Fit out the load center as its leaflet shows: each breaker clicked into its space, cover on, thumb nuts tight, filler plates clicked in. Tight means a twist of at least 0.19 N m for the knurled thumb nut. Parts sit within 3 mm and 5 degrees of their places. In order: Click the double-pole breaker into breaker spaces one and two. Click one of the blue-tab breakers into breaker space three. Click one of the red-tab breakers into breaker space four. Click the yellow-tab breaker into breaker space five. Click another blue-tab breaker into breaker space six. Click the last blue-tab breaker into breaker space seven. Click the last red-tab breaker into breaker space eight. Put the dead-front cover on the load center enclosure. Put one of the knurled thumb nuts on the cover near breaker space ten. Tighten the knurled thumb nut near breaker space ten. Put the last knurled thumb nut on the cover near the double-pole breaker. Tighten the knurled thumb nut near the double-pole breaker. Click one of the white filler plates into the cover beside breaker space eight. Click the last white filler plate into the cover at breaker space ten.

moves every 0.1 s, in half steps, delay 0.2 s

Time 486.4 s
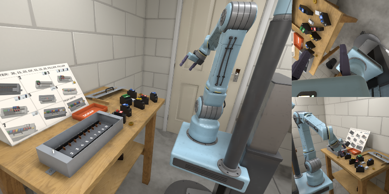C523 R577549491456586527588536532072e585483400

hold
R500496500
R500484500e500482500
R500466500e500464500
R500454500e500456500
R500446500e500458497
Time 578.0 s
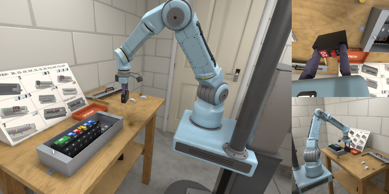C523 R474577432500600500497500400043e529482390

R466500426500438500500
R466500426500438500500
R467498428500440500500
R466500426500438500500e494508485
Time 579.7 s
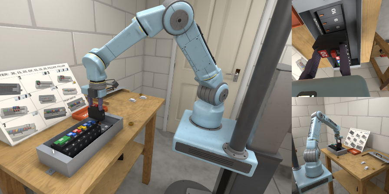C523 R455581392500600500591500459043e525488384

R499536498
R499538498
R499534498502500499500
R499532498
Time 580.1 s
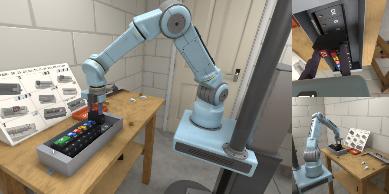C523 R455588391500600501591500459043e522491383

R499526498e490516490
R500522500
R500520500
R500518500
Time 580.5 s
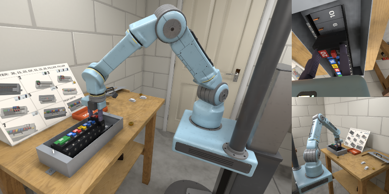C523 R455594391501600501591500459043e519494381

R500516500
R502514499
R502514499500500500500
hold
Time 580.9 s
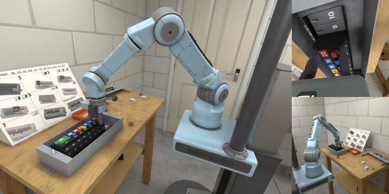C523 R455597391500600501591500459043e518496381

R502510499
R502508499
R502504499
R502502499
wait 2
R502502499502500499514
R503502498502500499507
R503500498
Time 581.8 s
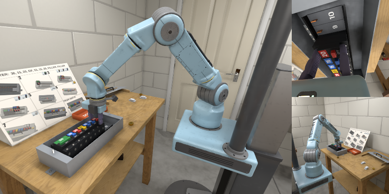C523 R455597391500600501591500459043e518496381

hold
R503492500
R501484502
R496472508500500503500
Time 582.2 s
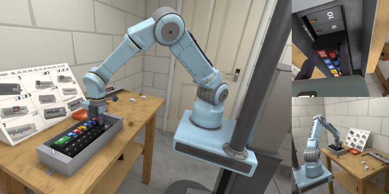C523 R455597391500600502591500459050e519495381

R487464519501500509472
R473456542501500519500
R462454563503502528500e517470527
R450456584504504536500e513472535
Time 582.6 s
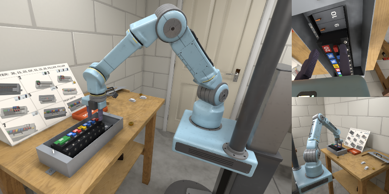C523 R453591394496600502591505459048e522491384

R441456592505502544500e509472550
R438456602504502546500
R440456601504504546500
R447460591505504541500
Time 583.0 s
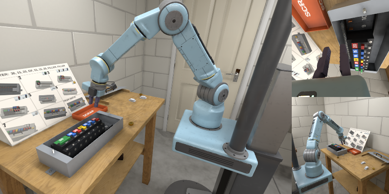C523 R442581412468595505586531458022e523485395

R453464579504502536500
R458468575504502532500
R463472582506502528500
R467474586506502525500
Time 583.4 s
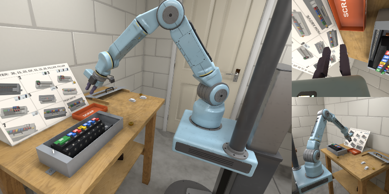C523 R431573430443581508572555458022e523482412

R472478597507504520500
R480482611509508513500
R485488618511508509500
R487492621512508506500
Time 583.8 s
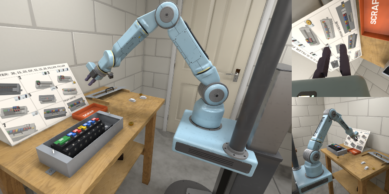C523 R424568450431571514561568459022e523483430

R494500621509508499500
R501510610506508491500e480526527
R510528599499506481500e469534515
R521546593492504471500e459544512
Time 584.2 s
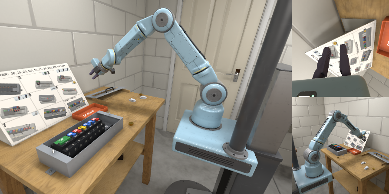C523 R422567476431569524558572461022e520487440

R529558588487504462500e453556517
R533562582485504459500e451566528
R535562581484506457500e453578541
R536560583484506455500
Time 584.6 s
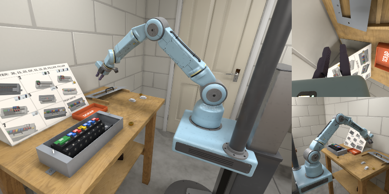C523 R427577496450584521571554455022e511499444

R534550577485504456500
R531538569487504462500
R523526552490504473500
R512516531493502483500
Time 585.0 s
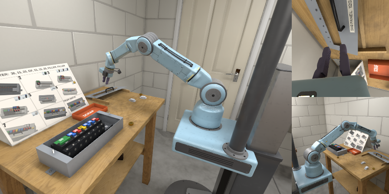C523 R434589513480597512582524448022e503519457

R508506514496500491500
R504502505
hold
hold
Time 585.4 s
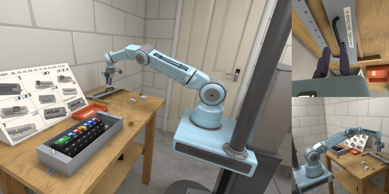C523 R437592519491599508584512446022e502527462

R498506501
R498510501
R500518503
R500524503
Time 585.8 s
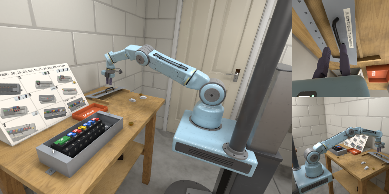C523 R437592519491599508584512446022e502528463

R498530504
R495532504
R497532502
R498528501
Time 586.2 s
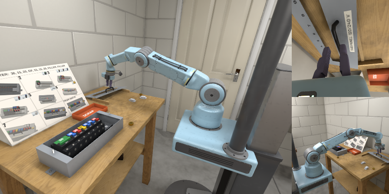C523 R436598520491599508584512446022e501532464

R498522501
R497518502
R498514501
R498508501500500500478
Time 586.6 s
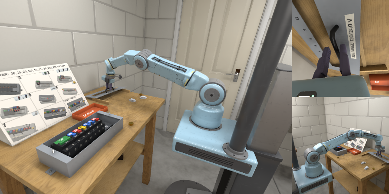C523 R436603520491599508584512446022e501535464

R498502501
R497500502
R498500504
hold
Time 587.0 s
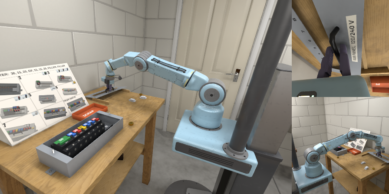C523 R435605521491599508584512446009e500536465

hold
R500500500
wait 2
R500496500
R500490500
R500478500
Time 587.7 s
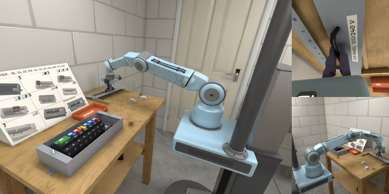C523 R435605521491599508584512446008e500537465

R500466500
R500458500
R500452500
R500450500
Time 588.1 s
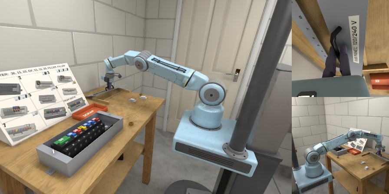C523 R435599521491599507584511446009e501534465

R500452500
R500460500
R500464500
R500472500
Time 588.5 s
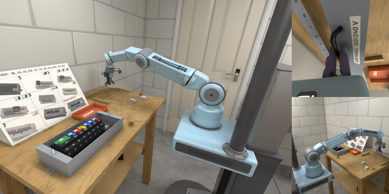C523 R435590521491599507584511446008e502531465

R500484500
R500492500
hold
hold
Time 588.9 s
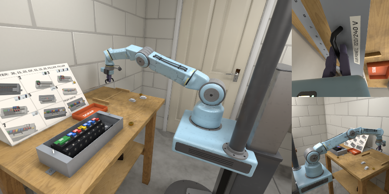C523 R435586521491599507584511446008e503530466

hold
R502496496
R506494488
R514490475
R520486463e503436453
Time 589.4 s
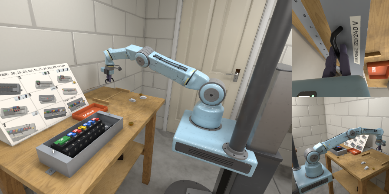C523 R436586520491599507584511446008e503528464

R527480448e508424442
R534478438498498501500e515418439
R541476431
R546476424
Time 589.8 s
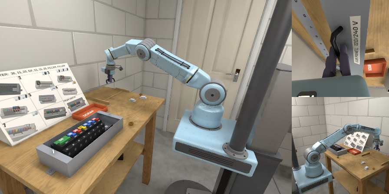C523 R440583512491599507584511446008e505512453

R547474421500498500500
R547476421
R546476424500498500500
R546478424500498500500
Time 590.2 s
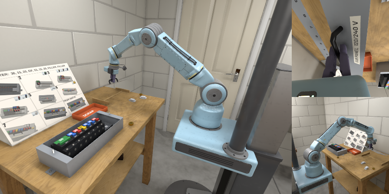C523 R450579496490599506584512448008e512495440

R547478426500498500500
R549480425500498500500
R546480424500498500500e544456448
R546480424500496500500
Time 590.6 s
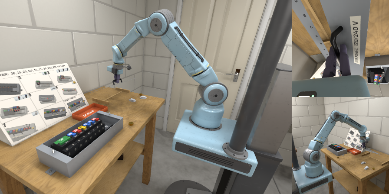C523 R460575479490599506585512449008e522483429

R545482423
R545484423500498500500
R540486419500496500500
R534488418
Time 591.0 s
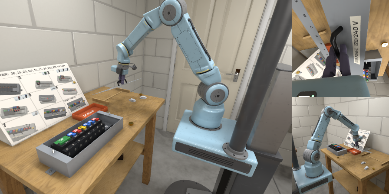C523 R471571463490599506586512450008e533475419

R529490417500496500500
R522492415
R508494412500496500500e523490461
R495496415500496500500
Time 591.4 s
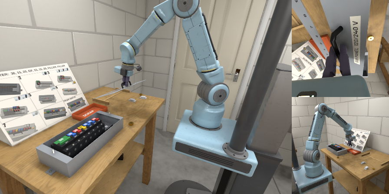C523 R478569445490599506587512453008e543469412

R481500417500496500500
R471500417500496500500
R459500421500496500500
R452500424500496500500
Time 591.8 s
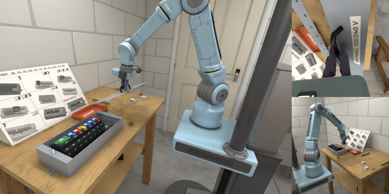C523 R476569426490599506588512455008e544470404

R447500427500496500500e471526460
R445500428e468528459
R443500425500496503500e466530460
R444500430
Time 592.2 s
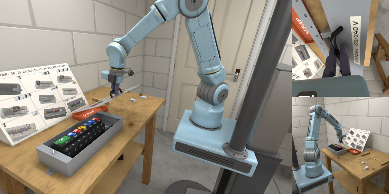C523 R466570410490599505590511457008e537475395

R445500431500498500500
R444502430500498500500
R447502435
R452500441498498501500
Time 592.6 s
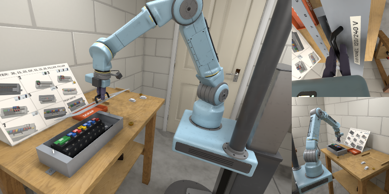C523 R453570394490599505590511459008e530482388

R461498449
R470498462501498502500
R481498474
R490498483
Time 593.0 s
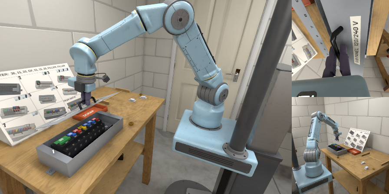C523 R444571382490599505591511460008e524489383

R495498494
hold
hold
R502500499
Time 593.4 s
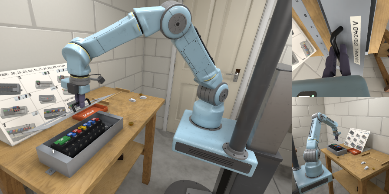C523 R442571379490599505591512460008e523490382

R506504498
R509512496e505502489
R514518495
R517526493
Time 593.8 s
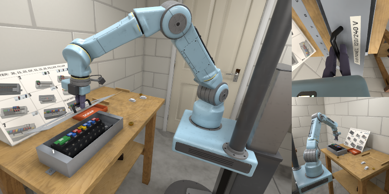C523 R443573378490599505591511460008e523491381

R519528491
R520530490
R521530492
R520528493
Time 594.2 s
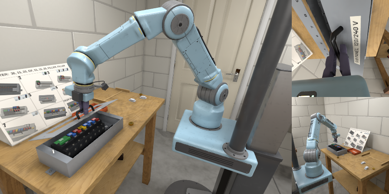C523 R446579377490599505591512460008e524491379

R519528491
R519526491
R517522493
R511516495
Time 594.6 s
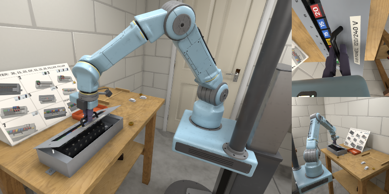C523 R450586375489599505591512460008e525491377

R508510497
hold
hold
hold
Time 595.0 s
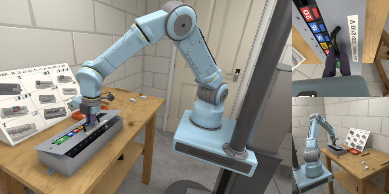C523 R452588374489599505591512460008e525492377

R503500500
R503502500
R504504499
R506506498
R506508498
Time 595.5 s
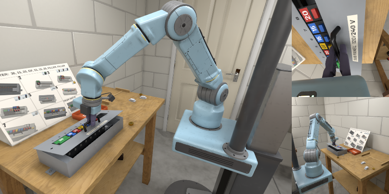C523 R453589374489599505591512460008e525492377

R506508498
R506512498
R506514498
R504514499
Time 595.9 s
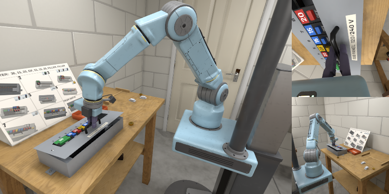C523 R454591374489599505591512461008e525492376

R503514500
R503512500
R503510498
R502506499
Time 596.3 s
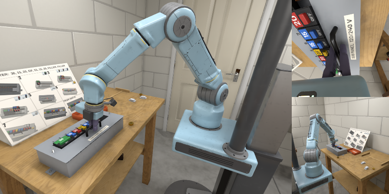C523 R455594374489599505591512460008e524493376

R502504499e500506490
Re500506490
hold
hold
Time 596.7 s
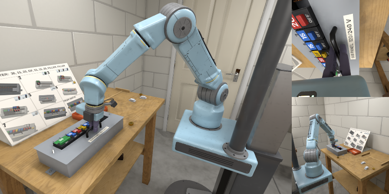C523 R455595374489599505591512460008e525494374

R502506499500500500514
R503504498
R503502498
R502496499
R498488501
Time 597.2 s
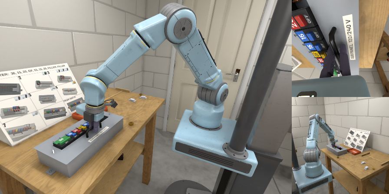C523 R455596373489599505591512460021e525494374

R497482502
R500472503500504500500
R502464503497508500512
R507462510493518500500
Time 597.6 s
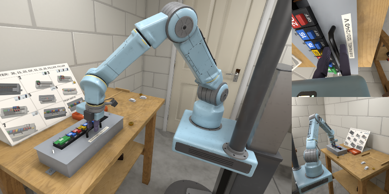C523 R455593373489599505591512460023e526492375

R510468517488532501500
R514478522483544500500
R519488526477554499500
R520492527476556498500
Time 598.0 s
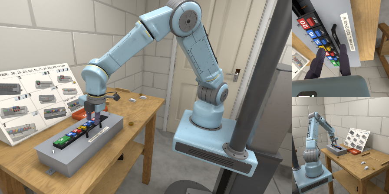C523 R457586376489599500582509443035e530487379

R520490527476558495500
R520492527477558492500
R518492529476556490500e507486522
R518490529476556488500
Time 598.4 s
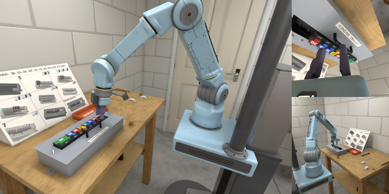C523 R461583382489599487551494414035e531482385

R520490527475556486500
R521490529477556485500
R520492530475556483500
R520496527477554482500
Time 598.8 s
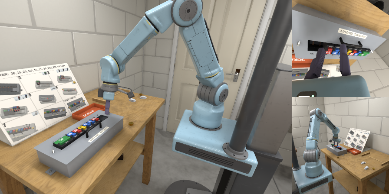C523 R466581388490596474509475404035e533479391

R521500529477554479500
R520506527476552478500e489502515
R518510529475552476500e483506515
R518514529476552473500
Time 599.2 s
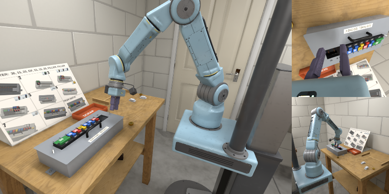C523 R470581394490592461466460415035e532478395

R518514529477552472500
R521514529476550470500
R521514529476548468500
R520516530476548468500
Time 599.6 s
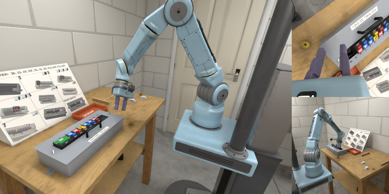C523 R474584400490586450429458443035e527480400

R518520529477546465500
R521532529476546463500
R518546529476544463500e449544522
R517554527480538465500
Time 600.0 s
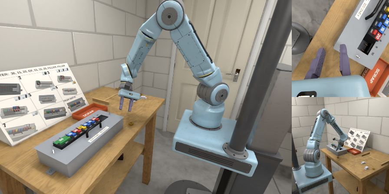C523 R478588407491578438406473479035e521485405

R515554521482532469500
R512540516486522478500
R507526510492514486500
R504512505
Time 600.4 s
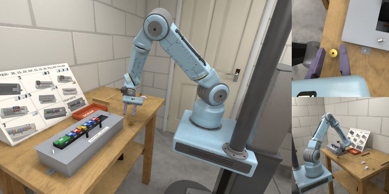C523 R482599412491571430400496509035e510495410

hold
hold
hold
R502506499
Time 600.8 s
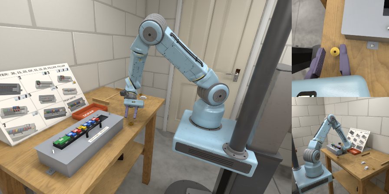C523 R483601413491570429401500513035e509496411

R503514500
R506524501
R508530501
R506532501
